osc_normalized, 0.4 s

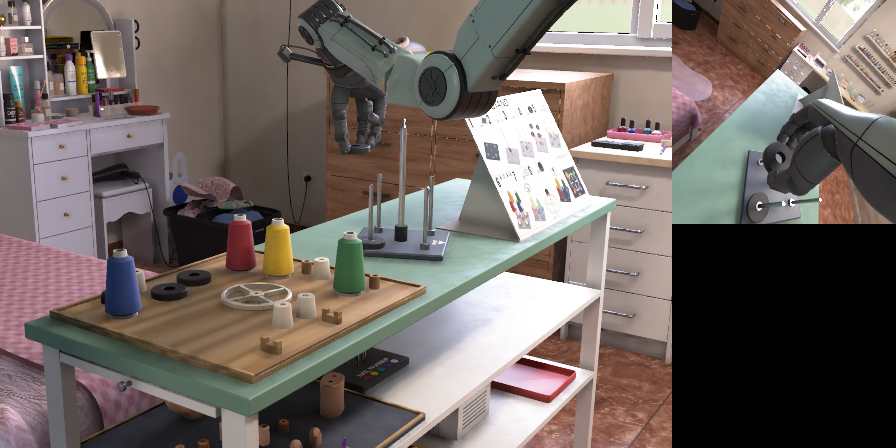R 671 -318 202, -2 -3 -100, -3 -100 3, 49, tips 19 19 148, 31 87 150, 8 87 150, -13 52 67. Base. Camera -245 1083 464, 55 -80 -25, -82 -57 1

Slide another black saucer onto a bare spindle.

[-0.112, -0.299, -0.139, 0.014, -0.027, -0.175, 0.41, 0.000, 0.000, 0.000, 0.000, 0.000, 0.000, 0.000, 0.000, 0.000, 0.000, 0.000, 0.000, 0.000, 0.000, 0.000]
